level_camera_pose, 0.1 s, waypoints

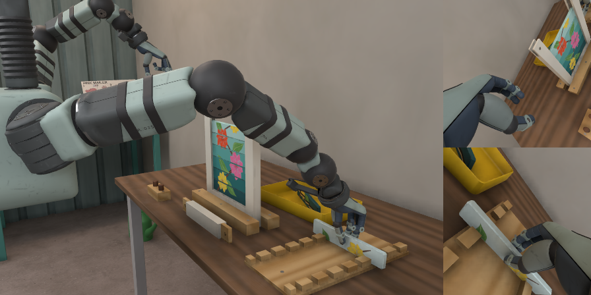R 268 387 798, 0 100 -1, 88 0 48, 6, tips 12 31 105, 20 49 105, 5 49 106, -8 34 50. L -205 37 1237, -1 100 0, -99 -1 -17, 30, tips 13 -18 104, 20 -61 105, 5 -61 105, -8 -34 55. Base. Camera 422, -1 21 98, 100 3 0
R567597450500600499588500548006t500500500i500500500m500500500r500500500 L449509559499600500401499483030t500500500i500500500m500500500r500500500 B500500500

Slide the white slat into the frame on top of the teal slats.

R566578450501600500588500548000t501509497i499496499m500495499r500501498 L449509559499600499401499484030t500501500i500501500m500501500
